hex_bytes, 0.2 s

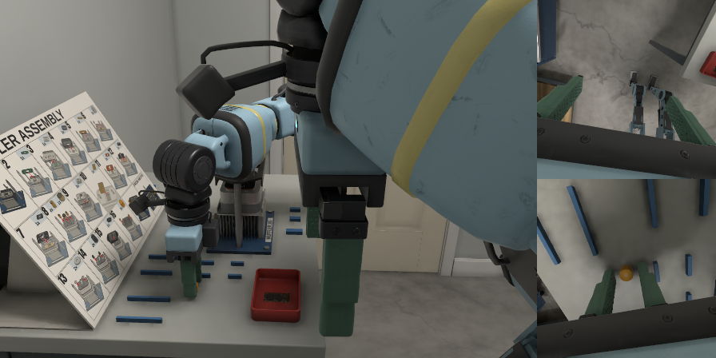R -126 455 631, -1 100 0, 5 0 100, 30. L 43 190 288, 0 100 0, 1 0 100, 110. Base. Camera 471, 0 39 92, 100 0 0

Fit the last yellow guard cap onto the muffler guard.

800800800800800800FA0800800800800800800000800800800
